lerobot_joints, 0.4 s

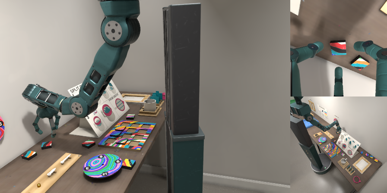R joints 23 29 76 -41 -96 -96, 495 -262 88, 10 -6 -99, 39 92 -2, 69, tips 0 -43 152, 37 21 152, -37 21 152. Torso joints 772. Base. Camera 35 797 602, -2 -94 -33, -100 5 -6
{"j1.pos": 23.5, "j2.pos": 28.9, "j3.pos": 75.6, "j4.pos": -41.3, "j5.pos": -95.7, "j6.pos": -95.6, "grip.pos": 47, "thumb_x.pos": 0.0, "thumb_y.pos": -42.7, "thumb_z.pos": 152.0, "index_x.pos": 37.0, "index_y.pos": 21.3, "index_z.pos": 152.1, "middle_x.pos": -37.0, "middle_y.pos": 21.3, "middle_z.pos": 152.2, "t1.pos": 771.8, "forward.pos": 0.0, "left.pos": 0.0, "turn_left.pos": 0.0}

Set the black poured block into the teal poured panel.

{"j1.pos": 23.4, "j2.pos": 34.2, "j3.pos": 57.0, "j4.pos": -37.7, "j5.pos": -77.5, "j6.pos": -107.0, "grip.pos": 47, "thumb_x.pos": 0.0, "thumb_y.pos": -42.1, "thumb_z.pos": 152.0, "index_x.pos": 37.4, "index_y.pos": 21.1, "index_z.pos": 152.1, "middle_x.pos": -37.1, "middle_y.pos": 21.6, "middle_z.pos": 152.2, "t1.pos": 771.8, "forward.pos": 0.0, "left.pos": 0.0, "turn_left.pos": 0.0}
